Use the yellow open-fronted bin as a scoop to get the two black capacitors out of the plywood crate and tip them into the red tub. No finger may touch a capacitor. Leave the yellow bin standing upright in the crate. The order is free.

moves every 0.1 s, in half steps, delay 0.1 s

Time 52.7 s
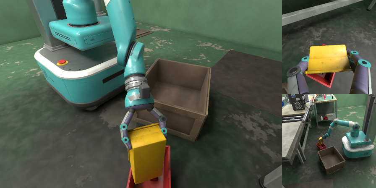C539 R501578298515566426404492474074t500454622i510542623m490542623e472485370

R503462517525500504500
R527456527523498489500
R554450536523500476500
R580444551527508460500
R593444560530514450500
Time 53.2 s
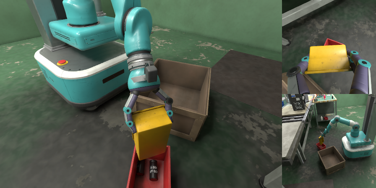C539 R509567305522578442404507474074t500454622i510542623m490542623e471472375

R575458555525512459500
R549476540518508473500
R535486533516506481500
R531490531517506484500
R531488531517506484500e504492509
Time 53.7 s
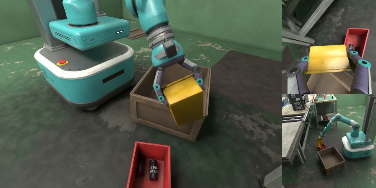C539 R525558318541579454409539487074t500454622i510542623m490542623e473466380

R535488533518506482500
R547496562530512475500
R567496594548516466500
R568514619561518468500
R559528628567520473500
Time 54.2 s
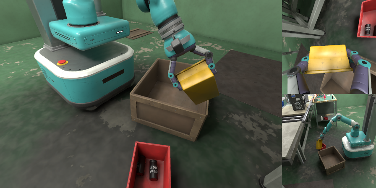C539 R538557335554580473420559512074t500454622i510542623m490542623e476465385

R546544631572522482500
R532556632572520489500
R517566631573522496500
R505574632572522503500
R494578629571522511500
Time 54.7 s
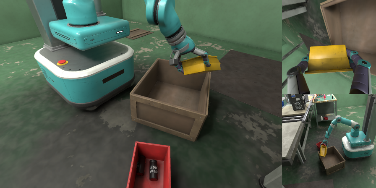C539 R547570371561578512434542562074t500454622i510542623m490542623e484473388

R487578621567522513500
R484582595554518513500
R485588566539512511500
R491596536521506506500
R495602515510502503500
